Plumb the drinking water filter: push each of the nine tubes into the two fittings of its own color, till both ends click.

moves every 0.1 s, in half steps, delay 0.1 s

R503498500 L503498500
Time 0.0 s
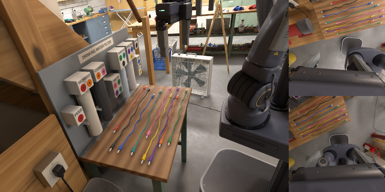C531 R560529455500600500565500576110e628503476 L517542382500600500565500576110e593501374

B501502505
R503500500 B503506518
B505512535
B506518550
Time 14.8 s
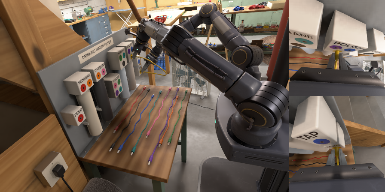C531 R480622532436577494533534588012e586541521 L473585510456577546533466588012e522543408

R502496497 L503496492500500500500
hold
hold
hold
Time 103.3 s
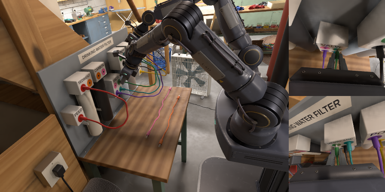C531 R462576478436577494533534588012e576513482 L456603463451580534535483592012e521524381

R467496515501504508500 L463496508
R464496516 L465498507503498507500
R464498516 L464498509504498508500
R467498515
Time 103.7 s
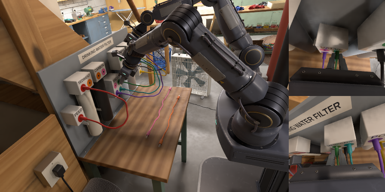C531 R461575478436577494533534588012e573514482 L455603463451581533534483592012e520526383

R472496512 L465496507
R481498509503502507500 L476496502504498505500
R492498504502500504500 L487496501502500504500
R500498500500500503500 L497496498503500502500
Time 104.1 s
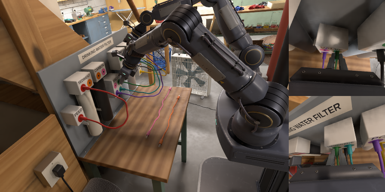C531 R461575479436577494533534588012e573514482 L455603463451581533534483592012e520526382

R504498498500500500500 L502496497502500501500
R504498498
hold
hold
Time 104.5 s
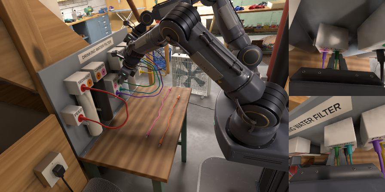C531 R461575479436577494533534588012e575513482 L455603463452581534535482592012e521525382

R504498498500500500510 L502498497499500502510
R504498498500500500508 L502498497499500502508
hold
hold
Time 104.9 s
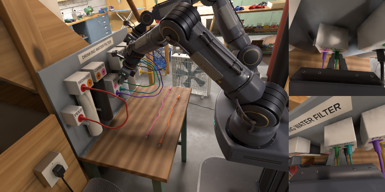C531 R461575479436577494533534588012e575513482 L455603463451581533535483592012e521524382

hold
hold
R507492500 L505490496
R517476500 L511474491
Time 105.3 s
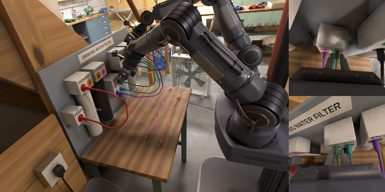C531 R461575478436577494533534588020e575513482 L455603463451581533535483592020e521524382

R530460502500502500500 L520462482500496500500
R545448503500508497500 L525458471500490500500
R555452502501516496500 L524468460498484499500
R560464499502524494500 L518488451497474498500
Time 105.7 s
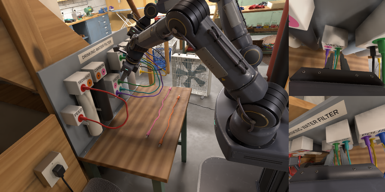C531 R468567479437578496537534587020e582510481 L459595458450581531530483594020e525520378

R564482497501530491500 L517508448497468498500
R567496499501534491500 L517522446495464496500e518488506
R573510501501536491500 L520526445495464496500
R576522503503536492500 L524528446495464496500
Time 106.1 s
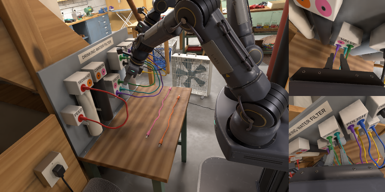C531 R482564479442581511557530576020e592505477 L463598447446583516507486599020e531515378

R580534508504536491500 L528528444497464498500
R579544510503536490500 L530528445496466499500
R577554509503536490500 L531532443494466498500
R576560510504536491500 L534536443495464496500
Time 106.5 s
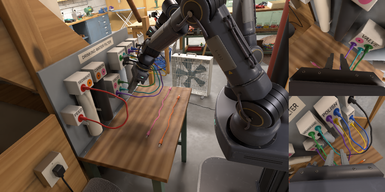C531 R499572481453584527577524559020e601503475 L468604436445584499481489597020e535513380

R573566511504536491500 L533538440497464498500
R569570510503536492500 L532540439497466498500
R560574509503536492500 L530542438497466498500
R554580507503536492500 L528544437497466498500
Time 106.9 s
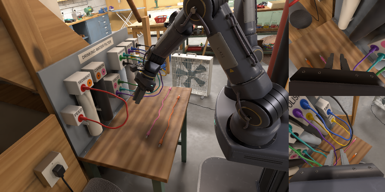C531 R514587484467585540591518537020e603502474 L475613423450585483456492589020e538513383

R550582506503536492500 L529544439494466498500
R545584505503536492500 L530546441494466498500
R539586504503536492500 L532546445496466499500
R534586500504536491500e415520468 L533546447497466498500
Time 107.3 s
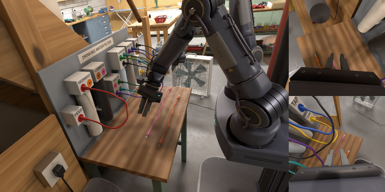C531 R524605486484586549599512511020e593503468 L481623410457584468434495575020e537514387

R532588496504536491500 L538546451497464498500
R526586494503536492500 L540544458496466499500
R523584492503536492500 L545542465496468499500e487522528
R521582491504534491500 L545542471496468499500e485526528
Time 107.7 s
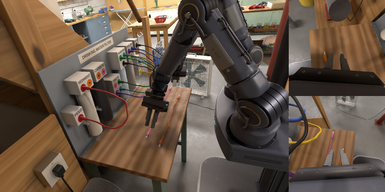C531 R530625485504584553599505485020e573509460 L489633400468584456417498556020e536518392

R517578490503530492500 L543540474496470499500e486526529
R513570492504526495500 L538538481496474499500e489526529
R510554493502518497500 L528530488497482500500e491522523
R505536494501510496500 L517522493499490502500
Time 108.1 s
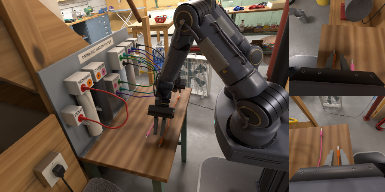C531 R533641483520582554593501464020e555520454 L497642395478582447407499538020e533523399

R502520497 L511514495500494500500
R501508498500502500500
L502500501
hold
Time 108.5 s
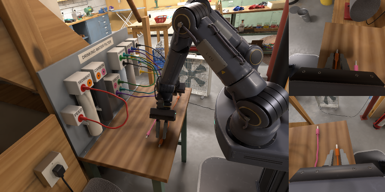C531 R533645483523582553592500460020e550525452 L499645395480582446406499534020e532526401

hold
hold
R502508501 L502510501500502500500
R503518502499500502500 L502520501
R503522502 L502526501
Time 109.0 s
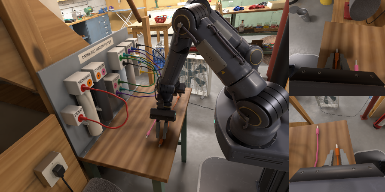C531 R533646483523582553592500461020e550525452 L499646395480582446406500535020e532526402

R503524500 L500524500
R503520500 L501518498
R501514498 L501514498
hold
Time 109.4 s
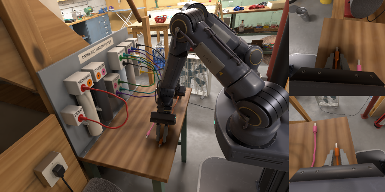C531 R534651483523582552592500461020e547529451 L499651395480582446406500535020e531530405

R500500500 L500500500500500500500
hold
hold
R502500501500500500480 L500500500500500500480
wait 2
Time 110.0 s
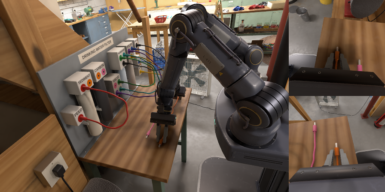C531 R534651483523582552592500461020e546529451 L499651395480582446406500535020e530531405

hold
hold
hold
R501490498 L501490498
R500472497499498502500 L500472497501502498500
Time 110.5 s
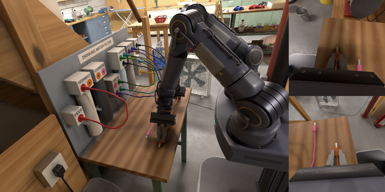C531 R534651483523582552592500461012e547529451 L499651395480582446406500535012e530531405

R496460492495492504500 L489456495506508499500
R488458482491484506500 L474448489510516500500
R481462472487476508500 L461448482513522499500
R476466465485470511500 L456450483513528499500
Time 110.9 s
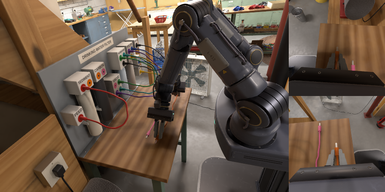C531 R531643480516585550595501468012e553523453 L495642394476585452410499543012e532523398

R475468460485468511500 L456452486514530501500
R477468454483468510500 L461456489514530501500
R477466446483466510500 L465456494514532501500
R480464442485466511500e544474522 L472458502513532502500
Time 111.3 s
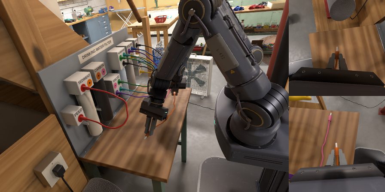C531 R526636471498591540599506491012e562515456 L485632391467589468421493561012e534515382

R481462434485466511500 L475458507513532502500
R479458430485466511500 L479458512513532502500
R480456429487466511500 L484458516512532504500
R478452428489466512500 L485454521512532504500
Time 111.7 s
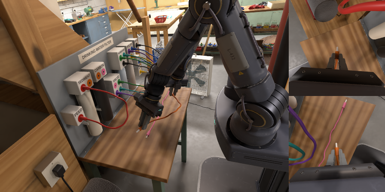C531 R521628457481594528598515516012e572509460 L480623392460591486439485578011e538509368

R474450427488466513500 L487450528511534505500
R469446431488466513500 L487444532513534507500
R464444437491466513500 L484436536513534507500
R456440444494466515500 L481426543513534507500
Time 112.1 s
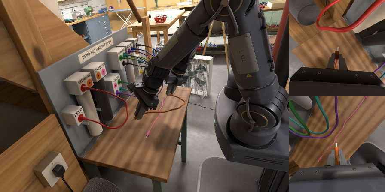C531 R515617442467593513589526539012e580506462 L477612399455589504461476589011e543507357

R448436455496468516500 L478418548513534507500
R438432466497468518500 L471408553513534509500
R430432477499470519500 L467406553513534509500
R420430484499470522500 L464404550513534509500
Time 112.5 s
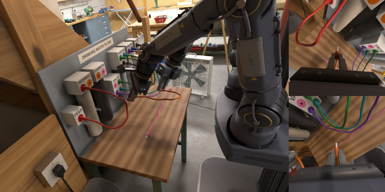C531 R503603433454589501573537558012e583505466 L471594409454585524485466593011e546506347

R415432488500472520500 L464412540513532509500
R411434487502476521500 L460424528513528509500
R406436484502476521500 L459442510513526509500
R406444479503478520500 L460466491511526508500
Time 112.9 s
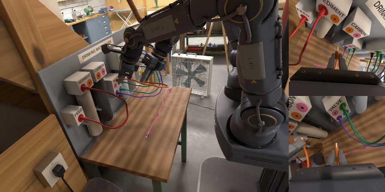C531 R483589430442581491554546571012e580507469 L462576417456579542509457590011e545507343

R403448477504480518500 L456482476510524510500
R404454473503482517500e439534503 L456498466510520510500
R413462477502484514500 L456506466507516507500
R422472486502488511500 L455510473506512505500
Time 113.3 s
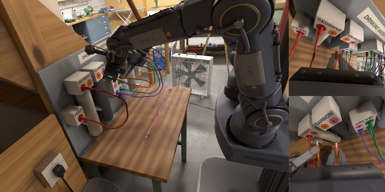C531 R462578424434574484536550579012e569513470 L452573411459573555526451583011e541510338

R441482492501492508500 L463510486
R462490502 L474506496500502503500
R482494504 L486500502
R495498504 L496498502
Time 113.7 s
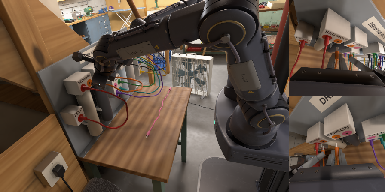C531 R450575423432571482530550581012e559519469 L444575408460571558530450581011e534515336

L502498501500500500500
hold
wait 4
R504496501 L503498502
hold
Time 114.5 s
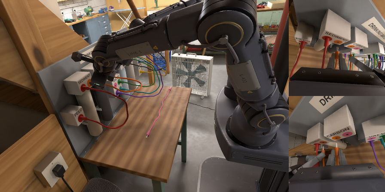C531 R450575424432571482530550581012e559519469 L444575408460571558530450581011e533515336

hold
hold
hold
R494500505 L495496504e487510498
R485500511 L485496507e480512500
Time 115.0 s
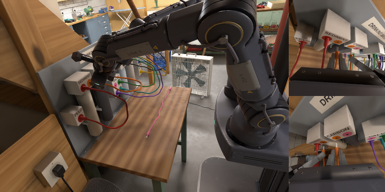C531 R450575424432571482530550581012e559519469 L444575409460571558530450581011e533515336

R483502510 L483500507
R487500508 L487498508
R491498506 L491498506
R491498506 L491496506
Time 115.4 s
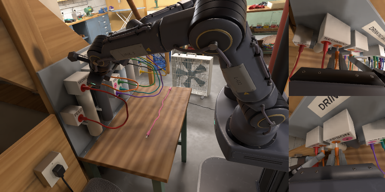C531 R446575425432571482530550581012e556521470 L440575410460571558530450581011e530517337

R488500506 L488498506
R484498508500500503500 L484498508500500503500
R478498514 L479496509502498504500
R470498518501504506500 L471496513504496505500
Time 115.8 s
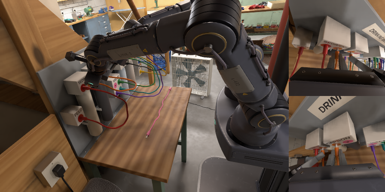C531 R444576426432571481530550581012e554523470 L438575411461571558531450581011e528518338

R466498520 L468496514503496507500
R464498523503504507500 L466494513
R461498524501504508500 L463496513504496508500
R461500524 L463498513
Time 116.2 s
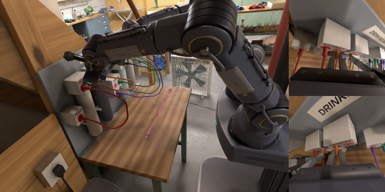C531 R442576427432571482530549581012e552526469 L437575411461571558530450581012e525520339

L463496513
R469498519 L469496512
R481498513501504506500 L483496507503496507500
R493498507499502504500 L492498504502498504500
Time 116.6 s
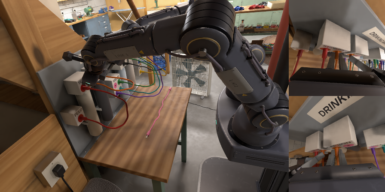C531 R441576427432571482530550581012e551526469 L436575412461571558530450581012e524521340

R500498503500500503500 L499498502500500503500
R504498501 L503498502502500501500
R504498501500500500500 L503498502
R504498501 L503498502
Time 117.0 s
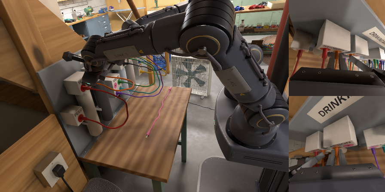C531 R441576427432571482530550581012e553525469 L436575412461571559530450581012e526519339

hold
hold
R504498501500500500514 L503498502500500500511
hold
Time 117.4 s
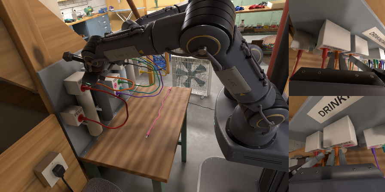C531 R441576427432571481530550581012e553524469 L436575412460570559530450581012e526519339

hold
hold
hold
R504496501
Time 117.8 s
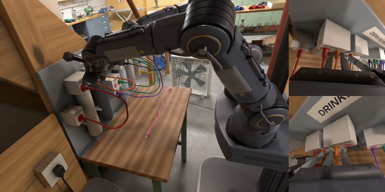C531 R442576427432571481530550581026e553524469 L436575412460571559530450581023e526519338

R509490504 L506490495
R521478508 L512476487
R539466514500502500500 L522460484497498500500
R556462521501506498500 L530448489496494499500
